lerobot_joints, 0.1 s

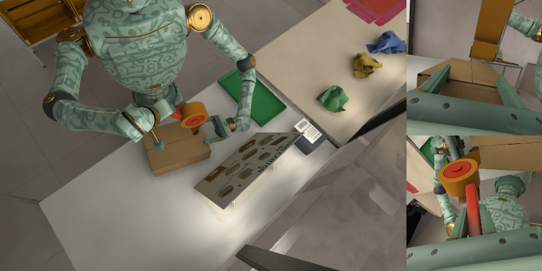R joints 113 15 -73 67 -91 126 14, 485 -4 1131, -47 47 -75, -1 -85 -53, 22. L joints 47 45 -57 81 -36 78 -135, 493 127 874, 0 -98 19, -100 0 0, 90. Torso joints 237. Base. Camera 850 -48 1765, -35 18 -92, 35 93 5
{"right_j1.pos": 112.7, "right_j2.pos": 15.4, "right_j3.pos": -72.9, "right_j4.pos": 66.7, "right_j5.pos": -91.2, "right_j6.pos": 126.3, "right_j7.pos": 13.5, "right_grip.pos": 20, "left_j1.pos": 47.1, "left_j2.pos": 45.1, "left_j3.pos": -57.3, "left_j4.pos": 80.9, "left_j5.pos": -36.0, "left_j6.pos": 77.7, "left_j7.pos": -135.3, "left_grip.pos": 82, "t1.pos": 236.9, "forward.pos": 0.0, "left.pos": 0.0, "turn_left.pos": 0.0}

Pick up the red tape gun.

{"right_j1.pos": 113.0, "right_j2.pos": 8.3, "right_j3.pos": -73.6, "right_j4.pos": 61.1, "right_j5.pos": -91.9, "right_j6.pos": 124.0, "right_j7.pos": 15.6, "right_grip.pos": 0, "left_j1.pos": 47.3, "left_j2.pos": 45.2, "left_j3.pos": -57.8, "left_j4.pos": 80.7, "left_j5.pos": -36.9, "left_j6.pos": 77.3, "left_j7.pos": -135.3, "left_grip.pos": 82, "t1.pos": 236.5, "forward.pos": 0.1, "left.pos": -0.1, "turn_left.pos": 0.0}
